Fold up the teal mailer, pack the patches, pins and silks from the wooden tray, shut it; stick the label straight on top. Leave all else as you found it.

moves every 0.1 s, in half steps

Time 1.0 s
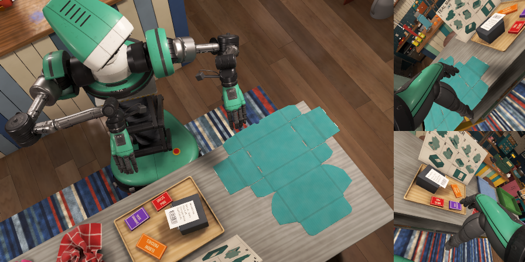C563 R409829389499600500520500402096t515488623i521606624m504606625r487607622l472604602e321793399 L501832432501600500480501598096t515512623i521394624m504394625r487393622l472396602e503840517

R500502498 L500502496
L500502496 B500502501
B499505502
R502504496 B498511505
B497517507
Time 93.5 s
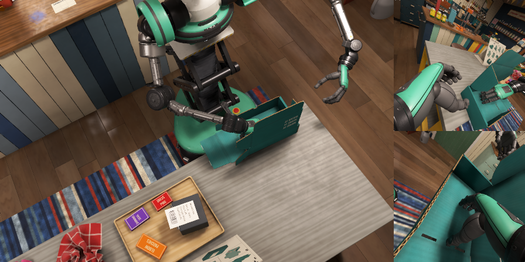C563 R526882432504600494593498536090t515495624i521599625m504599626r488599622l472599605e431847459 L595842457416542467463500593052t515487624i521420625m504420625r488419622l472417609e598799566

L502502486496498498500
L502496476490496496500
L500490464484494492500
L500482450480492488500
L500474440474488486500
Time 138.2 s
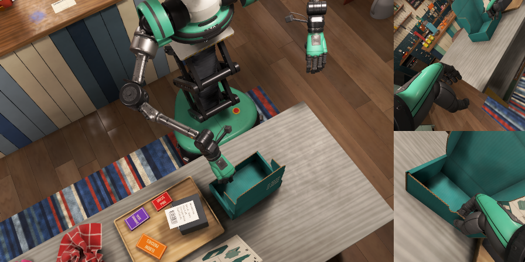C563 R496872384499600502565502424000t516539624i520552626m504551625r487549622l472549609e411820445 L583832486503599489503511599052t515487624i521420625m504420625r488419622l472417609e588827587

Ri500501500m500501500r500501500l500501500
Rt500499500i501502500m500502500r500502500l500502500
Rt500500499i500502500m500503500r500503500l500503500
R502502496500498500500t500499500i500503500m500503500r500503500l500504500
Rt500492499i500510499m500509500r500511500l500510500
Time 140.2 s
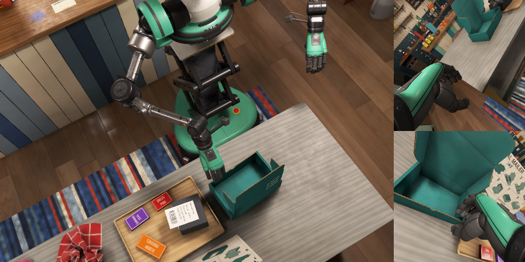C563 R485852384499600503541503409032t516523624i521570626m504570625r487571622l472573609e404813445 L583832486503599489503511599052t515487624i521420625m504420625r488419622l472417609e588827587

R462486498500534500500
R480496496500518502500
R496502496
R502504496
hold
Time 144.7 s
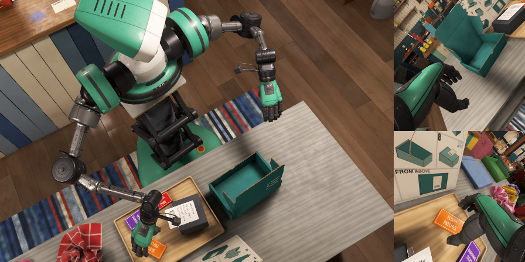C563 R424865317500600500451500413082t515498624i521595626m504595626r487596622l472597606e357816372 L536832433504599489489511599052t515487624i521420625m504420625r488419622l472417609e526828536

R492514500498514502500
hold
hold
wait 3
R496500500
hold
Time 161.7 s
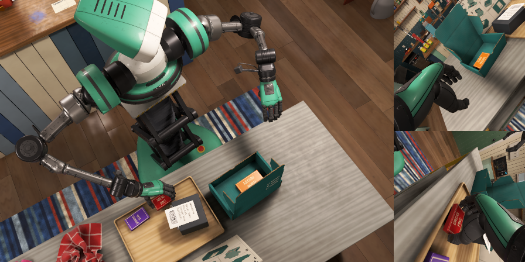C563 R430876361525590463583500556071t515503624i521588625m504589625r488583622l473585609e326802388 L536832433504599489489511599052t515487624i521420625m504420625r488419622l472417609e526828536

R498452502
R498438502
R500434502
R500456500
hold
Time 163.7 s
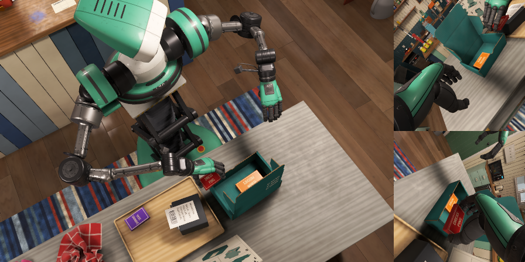C563 R484849372526591468581497558071t516503624i521588625m504589625r488583622l473585609e367808368 L536832433504599489489511599052t515487624i521420625m504420625r488419622l472417609e526828536

R616510518496502496500
R614516518496502496500
R612524518
R604536518498502498500
R584556514496502498500
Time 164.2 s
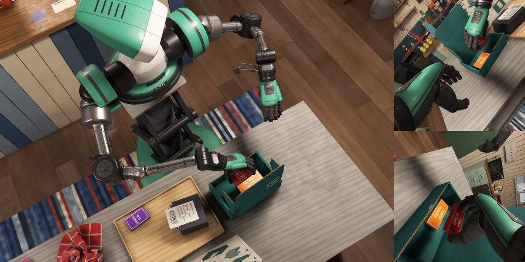C563 R511854377526590466582498557071t516503624i521588625m504589625r488583622l473585609e395812369 L536832433504599489489511599052t515487624i521420625m504420625r488419622l472417609e526828536

R562572510496502500500
R534588506e538526520
R514592502498502502500
R500580498
R498562500
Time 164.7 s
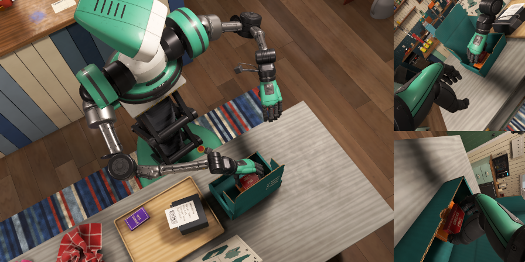C563 R518873378524590464583500556071t516503624i521588625m504589625r488583622l473585609e404818374 L536832433504599489489511599052t515487624i521420625m504420625r488419622l472417609e526828536

R498534498
hold
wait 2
Rt500509500i500494500m500497500
Rt500503500i500498500m500499500
Rt500499500i500501500m500501500r500501500
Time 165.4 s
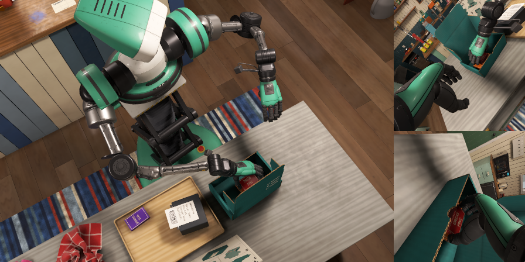C563 R518876378525590464583500556072t516502624i521588625m504589625r488583622l473585609e404820375 L536832433504599489489511599052t515487624i521420625m504420625r488419622l472417609e526828536

R500502500t500499500i500501500m500501500r500502500l500502500
Rt500499500i500502500m500502500r500503500l500503500
Rt500498500i500503500m500503500r500503500l500503500
Rt500495500i500507500m500506500r500507500l501504500
Rt500492500i500509500m500509500r500513500l500510497
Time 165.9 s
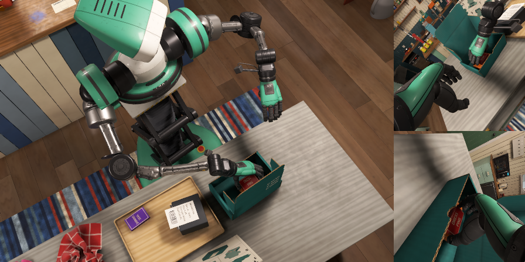C563 R518876378525590464583500556077t516500624i521592625m504592625r488587622l472588609e404820375 L536832433504599489489511599052t515487624i521420625m504420625r488419622l472417609e526828536

Rt500495500r500512500
Rr500508500l499508496
R500498500
R498474500
R494444500
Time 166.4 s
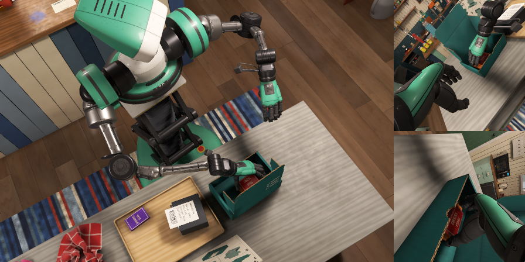C563 R518874378525590464583500556091t516494624i521600625m504600625r488600622l473597606e404820374 L536832433504599489489511599052t515487624i521420625m504420625r488419622l472417609e526828536

R482414498500498500500t499500500
R466404498502498500500
R438416494504498500500
R412438492504496502500e418468472
R392462488504496504500e400474476
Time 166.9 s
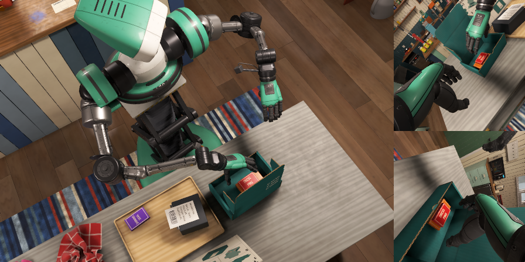C563 R506854377525590466582499557091t515494624i521600625m504600625r488600622l473597606e392812369 L536832433504599489489511599052t515487624i521420625m504420625r488419622l472417609e526828536

R386474486506498504500e394480486
R382486482506498506500e390486496
R384490480506498506500e390486504
R384498476504498506500e390488512
R386500470504500506500e392488520
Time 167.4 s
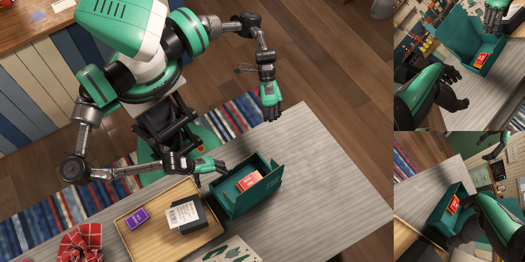C563 R478849373523592469581499559091t515494624i521600625m504600625r488600622l473597606e365808368 L536832433504599489489511599052t515487624i521420625m504420625r488419622l472417609e526828536

R386504464504500506500e398480526
R388506462504502506500
R388508458504502506500
R390508456502502506500
R390512456502502504500
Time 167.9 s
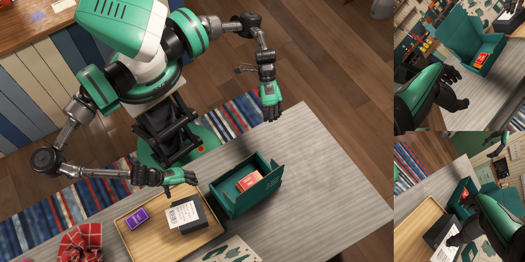C563 R452849364520594471581501558091t515494624i521600625m504600625r488600622l473597606e341803377 L536832433504599489489511599052t515487624i521420625m504420625r488419622l472417609e526828536

R392514454504502504500
R392516454504502504500
R394518452
R394526454502502502500
R396536456504502500500
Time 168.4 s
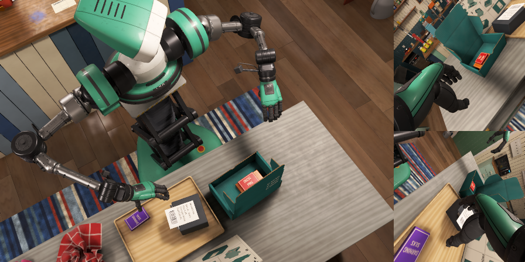C563 R423853351517595472582502557091t515494624i521600625m504600625r488600622l473597606e325797389 L536832433504599489489511599052t515487624i521420625m504420625r488419622l472417609e526828536

R404552460
R418562466504500498500
R450546478
R480520490
hold
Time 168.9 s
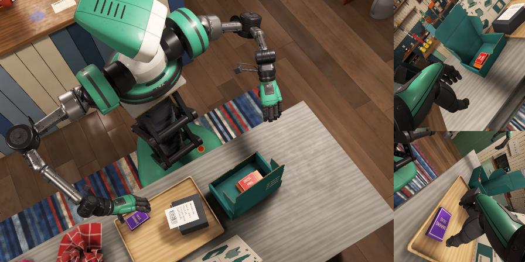C563 R406864344518595475583499556091t515494624i521600625m504600625r488600622l473597606e320795394 L536832433504599489489511599052t515487624i521420625m504420625r488419622l472417609e526828536

hold
hold
R500530500t500495499i500504499m500505500r500505500l499506497
R500558498t500494499i500505499m500506500r500507500
R500566498i500505499l499506497
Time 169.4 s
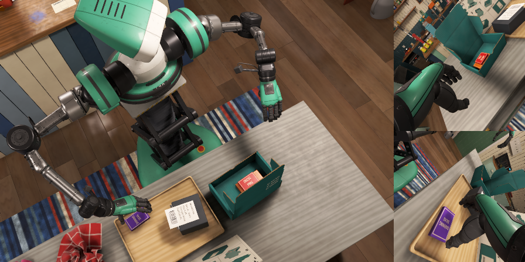C563 R406867345517595475583500556096t515491624i521602625m504603625r488603622l472599605e321796393 L536832433504599489489511599052t515487624i521420625m504420625r488419622l472417609e526828536

R500556500l500504498
R500546500
R500542502
R500526500
hold
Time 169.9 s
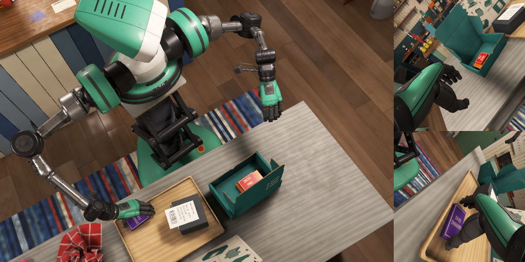C563 R406879344517595475582500557096t515488623i521606624m504606625r488607622l472604602e323799391 L536832433504599489489511599052t515487624i521420625m504420625r488419622l472417609e526828536

hold
hold
Rt500505501i500491501m500495500r500495500l500496502
hold
Rt500507501i500492501m500495500r500496500l500496502
Rt500507501i500494500m500495500r500496500l500495502
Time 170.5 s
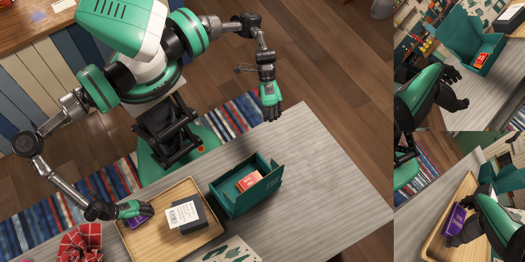C563 R406880344517595475583500556091t515493624i521597625m504601625r488602622l473597606e323799391 L536832433504599489489511599052t515487624i521420625m504420625r488419622l472417609e526828536

Rt500502500i500497500m500495500r500496500l499495502
Ri500499500m500495500r500496500l499495502
Rm500495500r500496500l499494501
Rt500504501i500497501m501500500r500494500l499500500
Rt500510502i500494501m500499500r500492500l499504499
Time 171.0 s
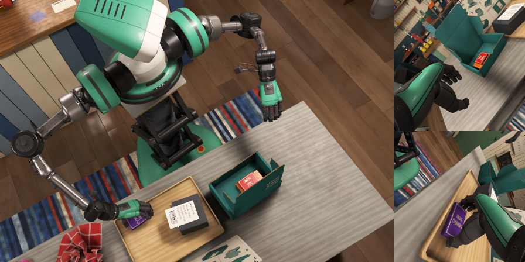C563 R406880344517595475583500556088t515493624i521596625m504596625r488596622l473585610e323799391 L536832433504599489489511599052t515487624i521420625m504420625r488419622l472417609e526828536

Rt500515502i500492501m500498500
Rt500517502i499491501m500496500
Rt500515502
Ri499490501m500495500
Ri500490501r500498500
hold
R500500500
hold
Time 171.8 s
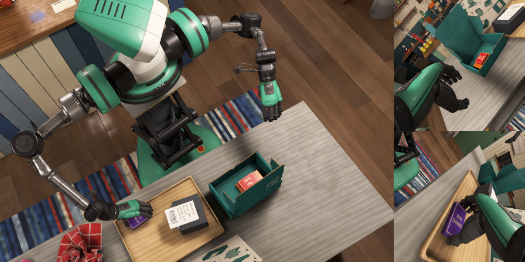C563 R406880344517595475583500556085t515496625i521595625m504596625r488590622l472591609e323799391 L536832433504599489489511599052t515487624i521420625m504420625r488419622l472417609e526828536

hold
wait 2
R500496500
R500486500
R500470500
R500456500
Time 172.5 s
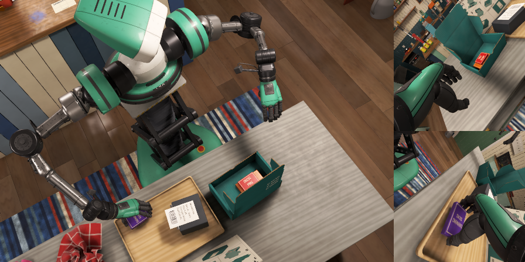C563 R406875344517595475583500556085t515496625i521595625m504596625r488590622l472591609e323798391 L536832433504599489489511599052t515487624i521420625m504420625r488419622l472417609e526828536

R500444500
R500434500
R500444502
R500470502
hold
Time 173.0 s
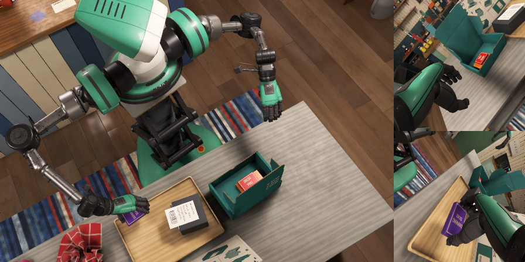C563 R406863344517595474583500556085t515496625i521595625m504596625r488590622l472591609e320795394 L536832433504599489489511599052t515487624i521420625m504420625r488419622l472417609e526828536

hold
hold
hold
R522472522502500502500
R546442544504498504500
R568430554
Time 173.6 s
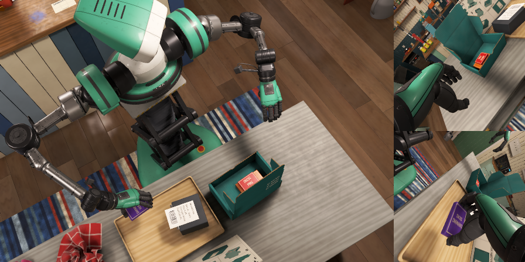C563 R412856350516596476582500557085t515496624i521595625m504596625r488590622l472591609e320795394 L536832433504599489489511599052t515487624i521420625m504420625r488419622l472417609e526828536

R580442548502498502500
R596462536
R606478526504498500500
R612490520e568526436
R612498518e576524440
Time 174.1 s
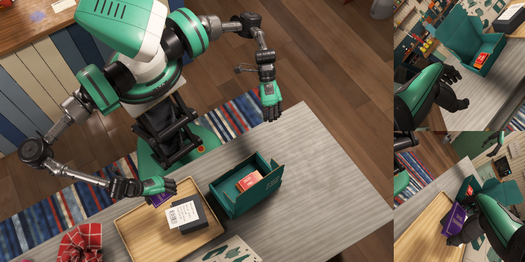C563 R434849357516596479582499558085t515496624i521595625m504596625r488590622l472591609e332801383 L536832433504599489489511599052t515487624i521420625m504420625r488419622l472417609e526828536

R612500520500500496500e580522446
R612506524e584526452
R612506524500500496500e590520456
R612506524
R610508526500500496500
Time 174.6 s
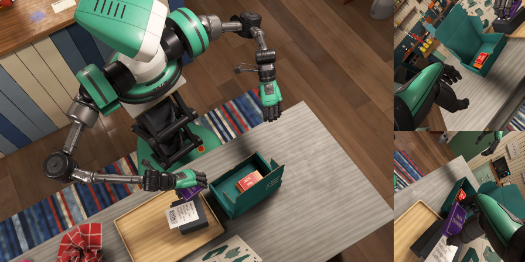C563 R465849364518596479581497558085t515496624i521595625m504596625r488590622l472591609e354806370 L536832433504599489489511599052t515487624i521420625m504420625r488419622l472417609e526828536

R610508528500502496500
R610508528500502494500
R610510528
R610512528498502496500e602504496
R610514528e602500502
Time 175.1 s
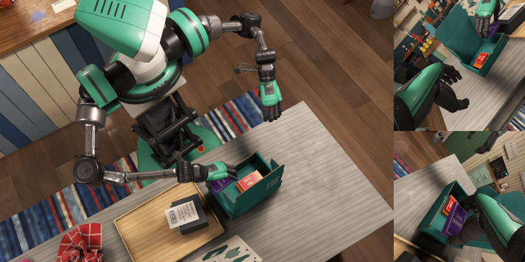C563 R490851370520596480582495557085t515496624i521595625m504596625r488590622l472591609e379810367 L536832433504599489489511599052t515487624i521420625m504420625r488419622l472417609e526828536

R610518526498502496500e602500510
R606526526498502498500
R592536520496502498500
R570552516494502502500
R542570508494502504500
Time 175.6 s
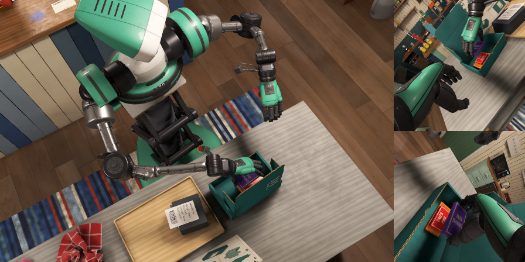C563 R516859377519595476583497556085t515496625i521595625m504596625r488590622l472591609e403811371 L536832433504599489489511599052t515487624i521420625m504420625r488419622l472417609e526828536

R520580504494500504500
R506576500
R500558498
R498534498500500500500
hold
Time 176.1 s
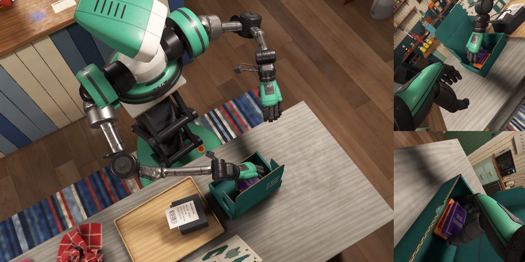C563 R517873377517595475583500556085t515496624i521595625m504596625r488590622l472591609e407817375 L536832433504599489489511599052t515487624i521420625m504420625r488419622l472417609e526828536

Rt500513502i500491501
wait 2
Rt500507501i500496501m500498501r500499500
Rt500501500i499500500m500501500r500501500
Rt500499500i500501500l500501500
Rt500499500i500501500m500502500r500502500l500502499
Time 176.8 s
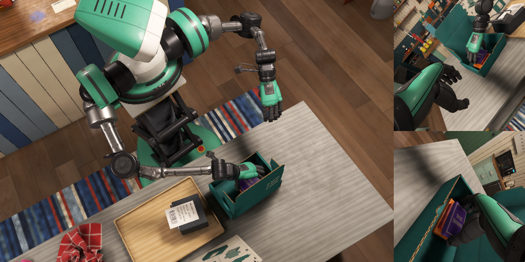C563 R517873377517595475583500556089t515494624i521597625m504598625r488591622l472591608e407818375 L536832433504599489489511599052t515487624i521420625m504420625r488419622l472417609e526828536

Rt500498500i500502500m500502500r500503500l500503499
Rt500498500i500503500m500503500r500504500l500504498
Rt500496499i500504500m500506500r500510500l499509496
Rt500498499i500503500m500505500r500509500l499510495
Ri500503500r500508500
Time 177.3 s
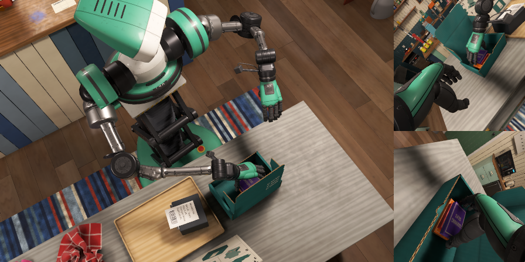C563 R517873377517595475583500556096t515490624i521602625m504604626r488601622l472598605e407817375 L536832433504599489489511599052t515487624i521420625m504420625r488419622l472417609e526828536

Rr500504500l500506497
hold
hold
hold
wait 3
R500490500
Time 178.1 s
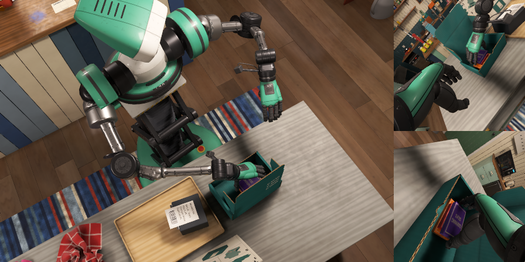C563 R517873377517595475583500556096t515490623i521604625m504604625r487604622l472603603e407817375 L536832433504599489489511599052t515487624i521420625m504420625r488419622l472417609e526828536

R498466502
R488440502e488464484
R472426502
R468436502500500502500
R480466502
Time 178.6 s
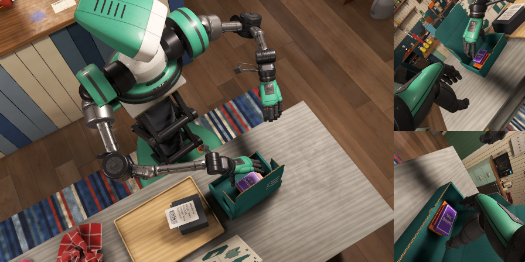C563 R513859377518595475583500556096t515490623i521604625m504604625r488604622l472603603e403811371 L536832433504599489489511599052t515487624i521420625m504420625r488419622l472417609e526828536

hold
hold
hold
R492466510504520496500t500507501i500497500m500498500r500498500l500498501 L504514486496514504500t500503500i500497500m500497500r500497500l500497500
R482428518508540492500t500513501i500491500m500492500r500493500l500494503 L508524470490528506500t500508500i500492500m500492500r500492500l501494500
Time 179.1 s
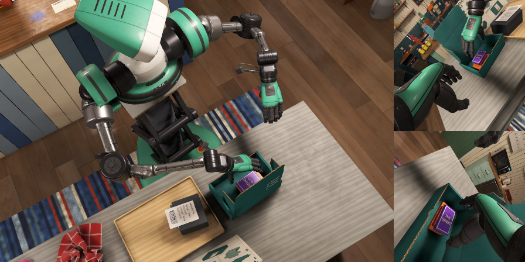C563 R512853379516595475587498549093t515494624i521601625m504603625r488603622l472602604e402809371 L536834431502599488495513599055t515488624i521418625m504418625r488418622l472415609e526828535

R480406520508552488500t500515501i500487500m500488500r500489500l500492504 L510532462488534508500t500514500i500487500m500487500r500487500l501491499
R484410518508552486500t500513500i500488500m500488500r500489500 L510532462488534508500t500515500i500485500m500485500r500486500l500490497
R492410514508554484500t500513500i500488500m500488500r500489500l500493503 L512532462488534510500t500511500r500490500l499491496
R496412506506554484500t500514500i500488500m500488500r500489500l500490502 L512534464486536508500
R504414496506552484500t500508500i500488500m500488500r500489500l500489502e508460500 L510534464486536508500r500498500
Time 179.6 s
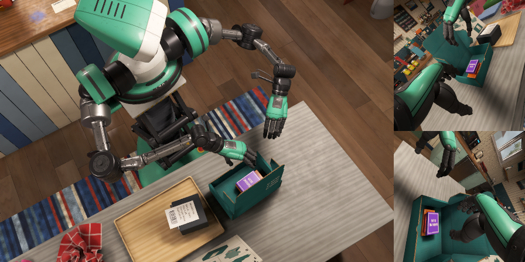C563 R509830381517595473599484505052t515516624i521581625m504584625r488585622l473588609e396801368 L539841421489597478524524594088t515505624i521402625m504402625r488402622l473405607e526835526

R512416490506550482500t500504500i500494500m500488500r500489500l500489500 L510536464486534508500
R520418480506550482500t500502500i500495500m500495500r500494500l500490500 L510536464486534508500
R524418472506552482500t500502500i500496500m500495500r500495500l500496500 L510538466486534506500
R530422462508552480500t500503500i500497500r500496500l500496500 L508538468484534506500
R536428456508550480500t500503500i500498500l500498500 L508538468484534508500
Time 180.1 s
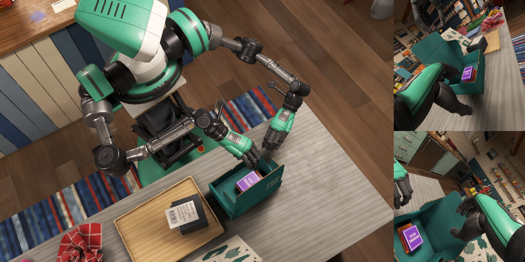C563 R515809375520594472587470462039t515519624i521573625m504574625r488575622l473577609e404792370 L540850413475593472548537579088t515505624i521402625m504402625r488401622l473405607e525841512

R544442444508550480500t501514498i500493499m500495499 L508542468486534508500
R550454434508550480500t500501500i499500500m500499500e556470530 L508544470486534506500
R554474428508550482500i500502500m500501500 L508550472486532506500
R552490432508548484500 L506548476486530506500
R534504456504530490500t500497500 L502532484490520504500
